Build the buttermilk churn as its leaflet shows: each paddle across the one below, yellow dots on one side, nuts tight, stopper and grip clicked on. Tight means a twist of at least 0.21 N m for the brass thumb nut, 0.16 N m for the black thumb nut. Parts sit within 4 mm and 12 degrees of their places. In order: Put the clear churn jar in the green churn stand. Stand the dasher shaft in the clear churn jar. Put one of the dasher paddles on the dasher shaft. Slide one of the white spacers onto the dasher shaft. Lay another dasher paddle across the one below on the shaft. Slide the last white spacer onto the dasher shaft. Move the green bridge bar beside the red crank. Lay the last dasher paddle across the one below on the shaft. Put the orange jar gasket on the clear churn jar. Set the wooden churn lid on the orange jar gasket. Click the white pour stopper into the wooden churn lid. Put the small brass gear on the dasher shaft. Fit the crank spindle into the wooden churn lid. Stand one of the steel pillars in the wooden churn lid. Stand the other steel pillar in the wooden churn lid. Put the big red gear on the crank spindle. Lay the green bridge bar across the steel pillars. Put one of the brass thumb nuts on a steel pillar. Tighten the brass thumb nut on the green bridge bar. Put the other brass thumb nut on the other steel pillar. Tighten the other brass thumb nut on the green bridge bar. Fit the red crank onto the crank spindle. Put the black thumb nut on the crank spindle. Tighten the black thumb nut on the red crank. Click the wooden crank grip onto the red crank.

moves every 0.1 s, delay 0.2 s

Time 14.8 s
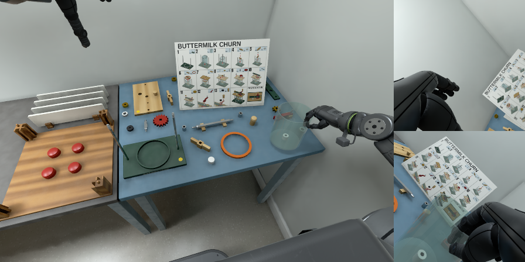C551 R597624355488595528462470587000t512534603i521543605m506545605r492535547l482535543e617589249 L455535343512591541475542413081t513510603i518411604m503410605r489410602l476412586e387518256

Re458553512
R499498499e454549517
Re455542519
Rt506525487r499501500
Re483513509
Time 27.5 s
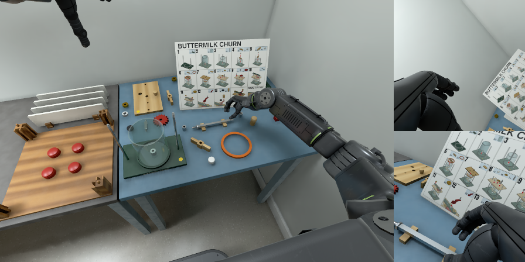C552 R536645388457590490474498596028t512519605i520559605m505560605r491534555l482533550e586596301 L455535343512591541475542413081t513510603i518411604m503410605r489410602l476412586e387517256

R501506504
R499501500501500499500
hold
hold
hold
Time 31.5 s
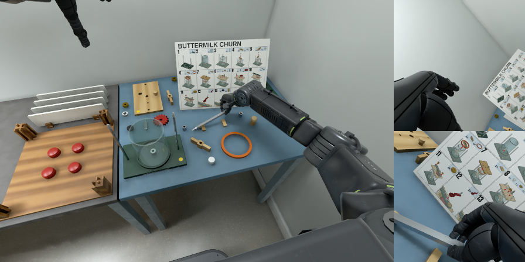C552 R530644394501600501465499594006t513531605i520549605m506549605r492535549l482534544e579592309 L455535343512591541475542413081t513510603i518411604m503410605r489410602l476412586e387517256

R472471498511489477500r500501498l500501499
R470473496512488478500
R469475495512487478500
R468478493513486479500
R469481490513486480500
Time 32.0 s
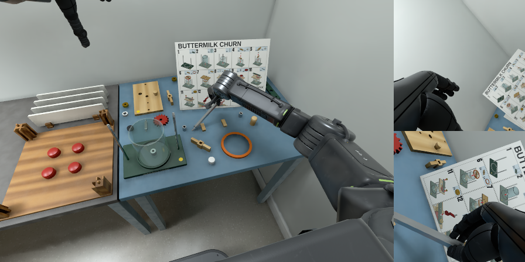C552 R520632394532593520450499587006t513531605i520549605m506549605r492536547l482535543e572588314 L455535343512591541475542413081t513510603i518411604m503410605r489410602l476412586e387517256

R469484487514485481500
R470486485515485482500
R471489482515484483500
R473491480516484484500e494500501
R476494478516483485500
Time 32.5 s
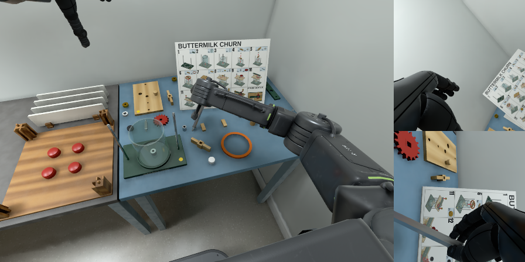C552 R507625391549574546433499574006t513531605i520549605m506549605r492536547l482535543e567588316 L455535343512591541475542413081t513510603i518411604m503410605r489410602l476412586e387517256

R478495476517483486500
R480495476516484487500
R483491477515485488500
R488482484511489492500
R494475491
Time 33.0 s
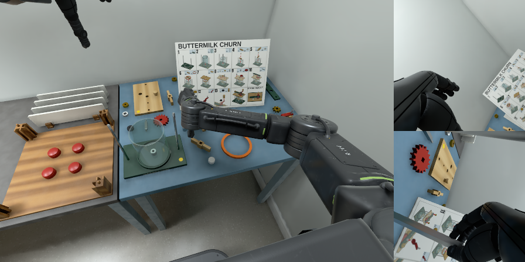C552 R498622382548550572417499556006t513531605i520549605m506549605r492536547l482535543e567589315 L455535343512591541475542413081t513510603i518411604m503410605r489410602l476412586e387517256

R498477496
hold
hold
hold
hold
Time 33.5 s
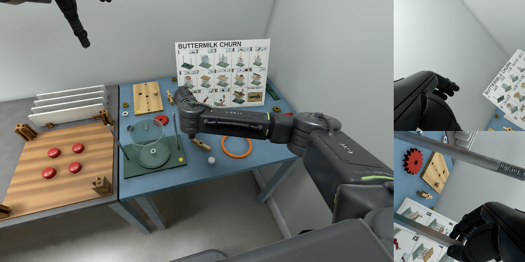C552 R496615380545544577414500551006t513531605i520549605m506549605r492536547l482535543e568587316 L455535343512591541475542413081t513510603i518411604m503410605r489410602l476412586e387517256

hold
hold
R501499500
hold
hold
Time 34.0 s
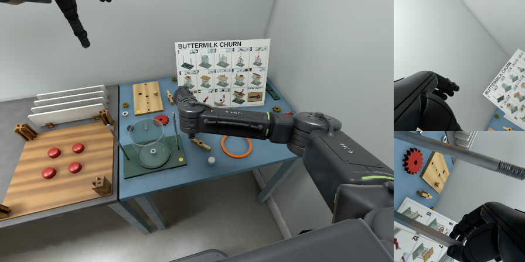C552 R496615380546544577414500551006t513531605i520549605m506549605r492536547l482535543e568587316 L455535343512591541475542413081t513510603i518411604m503410605r489410602l476412586e387517256

R501499499
hold
hold
R496481494500497500500 L486511493
R491464489500494500500 L471523487
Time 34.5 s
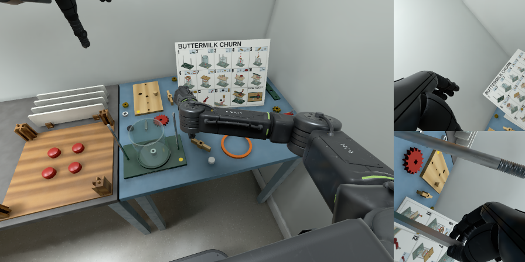C552 R496615381546544577414500551006t513531605i520549605m506549605r492536547l482535543e568587316 L455535343512591541475542413081t513510603i518411604m503410605r489410602l476412586e387517256

R487449485500492500500e503478510 L458533482
R485446483501491500500e502475511 L454536480
R485445484501491500500 L454537480
R485445484501490500500 L455537480
R485446484500490500500 L457535481
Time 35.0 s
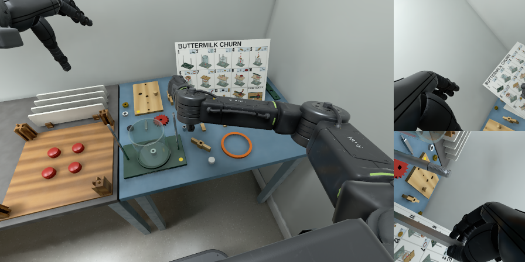C551 R491597376537544582409500542006t513531605i520549605m506549605r492536547l482535543e570579319 L440547337512590541475543413081t513510603i518411604m503410605r489410602l476412586e378529244

R484447482500489500500 L459533482
R480451478500487500500 L466528484
R475458474501483500500 L473522488
R469471468501479501500 L484513492
R466484464501476501500e494491503 L493506496
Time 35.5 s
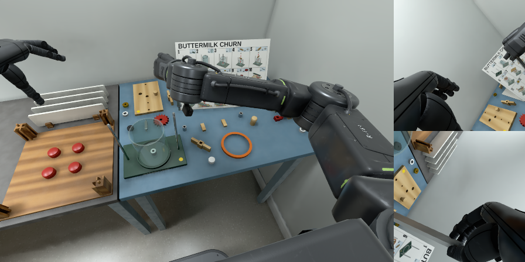C551 R482576368522543587403500525006t513531605i520549605m506549605r492536547l482535543e568570322 L423561331512590541475543413081t513510603i518411604m503410605r489410602l476412586e373541230

R464493462501475501500
R463498462501474500500
R463504462500474500500
R465511465500476500500
R476526475500483501500
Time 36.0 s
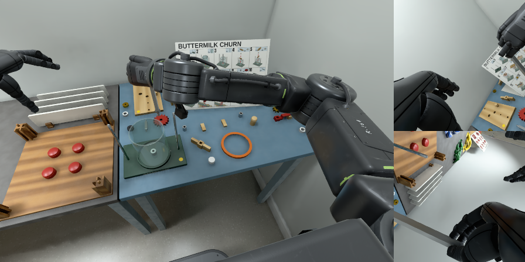C551 R466573353491542590401500490006t513531605i520549605m506549605r492536547l482535543e565568324 L421562330512591541475542413081t513510603i518411604m503410605r489410602l476412586e372542228

R487542486
R497553494
R501557498
R502558499
R501557499e504531486
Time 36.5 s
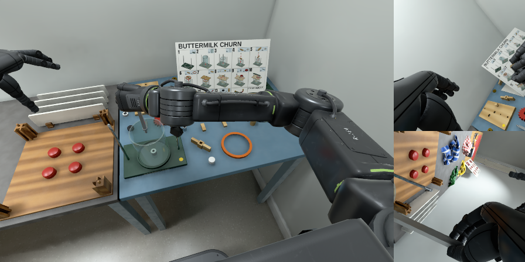C551 R459589347477542588403499475006t513531605i520549605m506549605r492536547l482535543e564579321 L421562330512591541475542413081t513510603i518411604m503410605r489410602l476412586e372542228

R501552498
R501544498
R502529498
hold
hold
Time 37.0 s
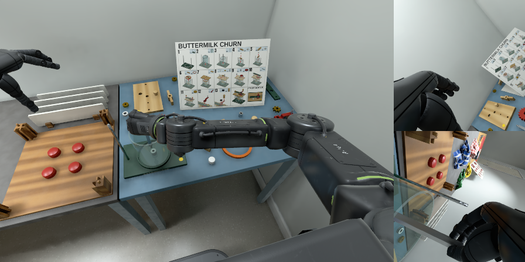C551 R459609347477542588403499475006t513531605i520549605m506549605r492536547l482535543e565590315 L421562330512591541475542413081t513510603i518411604m503410605r489410602l476412586e372542228

hold
hold
hold
hold
L502499499
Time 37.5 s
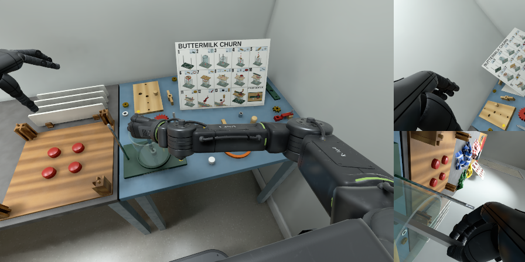C551 R459611347477542588403499475006t513531605i520549605m506549605r492536547l482535543e566591315 L421562330512591541475542413081t513510603i518411604m503410605r489410602l476412586e372542228

R501499499 L503499500
hold
hold
L502499499
hold
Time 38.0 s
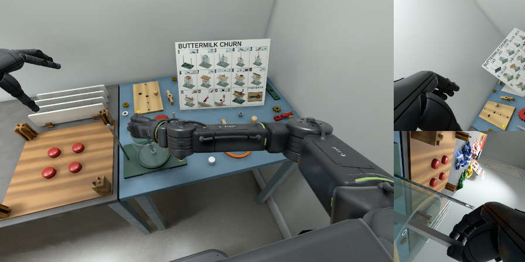C551 R459611347477542588403499475006t513531605i520549605m506549605r492536547l482535543e565591315 L421562330512591541475542413081t513510603i518411604m503410605r489410602l476412586e372542228

hold
R502501500t501508498i499496499
R503504501
R503505501m499495498r500500501
R502504500t500507498l500500501
R501503499m499496498
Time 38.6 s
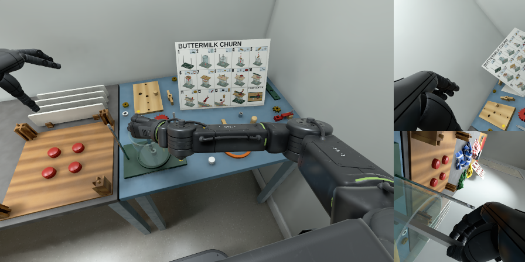C551 R459611347477542588403499475006t513530605i520549605m506549605r492536547l482535543e566591314 L422562330512591541475542413081t513510603i518411604m503410605r489410602l476412586e372542228

R501504499r500500501
R501504499
R501504499i500496499
Rm500497499
Ri500497499
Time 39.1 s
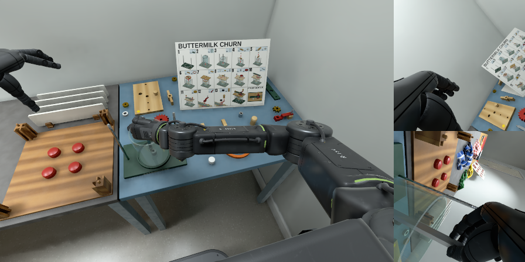C551 R459613347477542588403499475006t512530605i520549605m505548605r492536549l482535544e566592314 L422562330512591541475542413081t513510603i518411604m503410605r489410602l476412586e372542228

Ri499497499
hold
hold
R502496500
R502492499
R502491500
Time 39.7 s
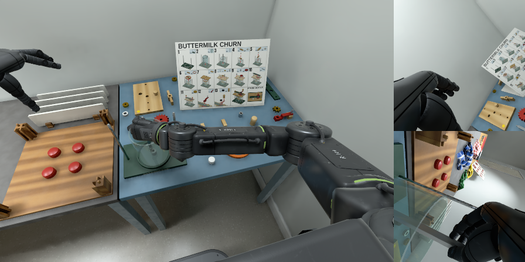C551 R459614347477542588403499475006t511530605i520549606m505549605r492536549l482535544e566592314 L422562330512591541475542413081t513510603i518411604m503410605r489410602l476412586e372542228

R501494499
hold
hold
hold
hold
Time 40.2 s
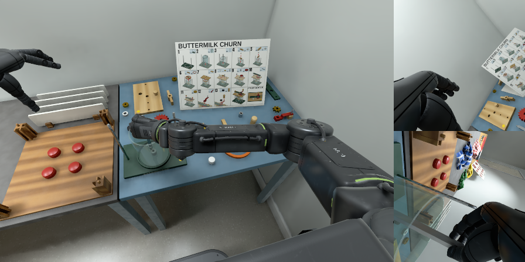C551 R459612347477542588403499475007t512530605i520549606m505549605r492536549l482535544e566591314 L422562330512591541475542413081t513510603i518411604m503410605r489410602l476412586e372542228

R504497498
R507497498
R507498498
R505500499
R503501499
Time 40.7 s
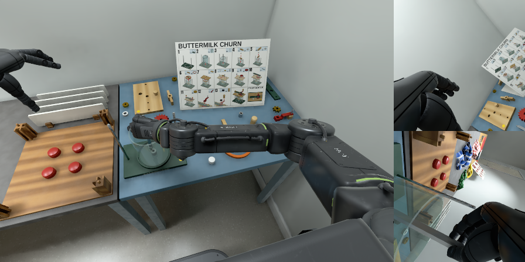C551 R460611347477542588403499475007t512530605i520549606m505549605r492536549l482535544e567591314 L422562330512591541475542413081t513510603i518411604m503410605r489410602l476412586e372542228

hold
hold
R501499499
hold
hold
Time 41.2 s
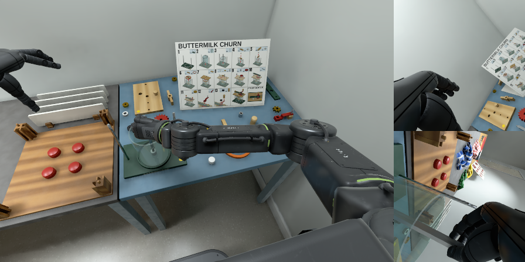C551 R461612347477542588403499475007t512530605i520549606m505549605r492536549l482535544e568591314 L422562330512591541475542413081t513510603i518411604m503410605r489410602l476412586e372542228

R501500500
R501501501
R501502501t502507498i499496499r500499501l501499501
R501503500
R502503499
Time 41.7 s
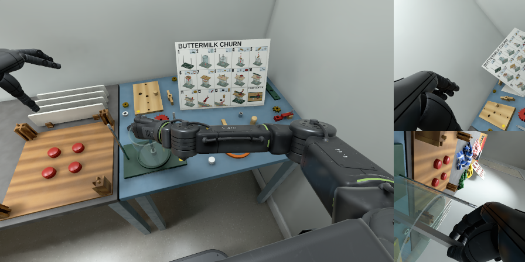C551 R461612347477542588403499475007t512530605i520549606m505549605r492536549l482534544e567591314 L422562330512591541475542413081t513510603i518411604m503410605r489410602l476412586e372542228

R502504499
R502504499
R501504499
R501504499
hold
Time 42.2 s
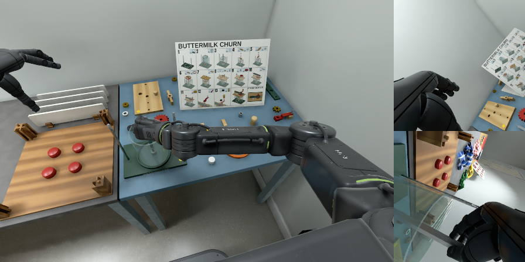C551 R461613348477542588403499475006t512530605i520549606m505549605r492535550l482534545e567592313 L422562330512591541475542413081t513510603i518411604m503410605r489410602l476412586e372542228

hold
hold
hold
R501495499
R501491499
R501491499
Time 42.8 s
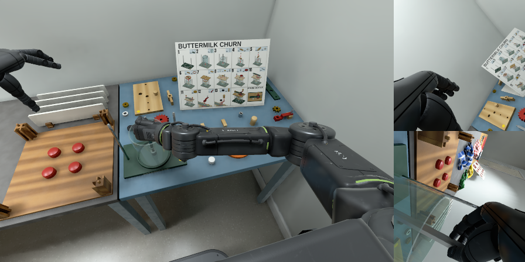C551 R461614348477542588403499475006t512530605i520549606m505549605r492535550l482534545e567593313 L422562330512591541475542413081t513510603i518411604m503410605r489410602l476412586e372542229

R501493499
hold
hold
hold
hold
